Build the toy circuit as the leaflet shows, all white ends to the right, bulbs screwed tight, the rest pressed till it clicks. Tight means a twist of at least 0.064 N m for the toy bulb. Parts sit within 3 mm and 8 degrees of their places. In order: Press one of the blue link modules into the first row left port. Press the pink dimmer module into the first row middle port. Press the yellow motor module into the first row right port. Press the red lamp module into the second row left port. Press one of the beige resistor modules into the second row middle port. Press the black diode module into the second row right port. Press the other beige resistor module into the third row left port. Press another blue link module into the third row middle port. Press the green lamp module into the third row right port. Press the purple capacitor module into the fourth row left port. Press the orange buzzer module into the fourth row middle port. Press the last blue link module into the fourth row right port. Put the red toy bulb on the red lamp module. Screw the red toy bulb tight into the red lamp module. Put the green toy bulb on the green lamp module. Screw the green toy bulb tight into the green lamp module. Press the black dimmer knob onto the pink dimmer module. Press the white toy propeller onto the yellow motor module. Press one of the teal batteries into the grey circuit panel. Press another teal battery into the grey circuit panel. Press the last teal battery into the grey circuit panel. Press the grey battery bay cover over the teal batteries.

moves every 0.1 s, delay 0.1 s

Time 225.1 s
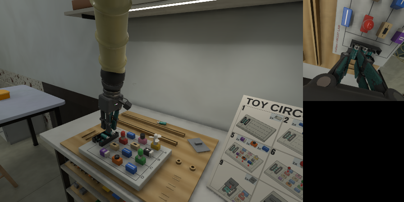C521 R458583394486598510444500417015e482444302

R501502499494500492500
R502502499
R500504500
R498506501
R498507501
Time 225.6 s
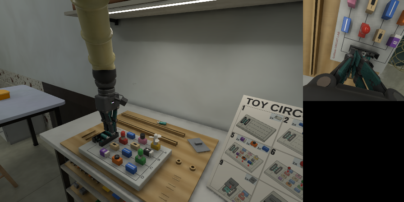C521 R459585394501600500443500418003e468440311

R499506499
R500507499
R501506499
hold
R501506499499500499500
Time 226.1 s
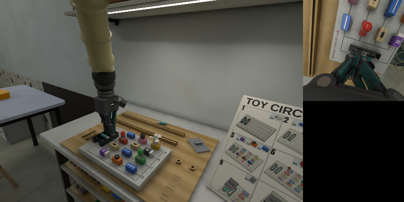C521 R459587394500600501444501417000e468441312

hold
hold
R501501499
R501496499
hold
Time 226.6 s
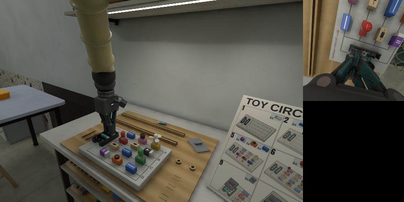C521 R459587394501600500444501417001e468441312

R500498499
R500502499
R500505500
R499506501
R500505500
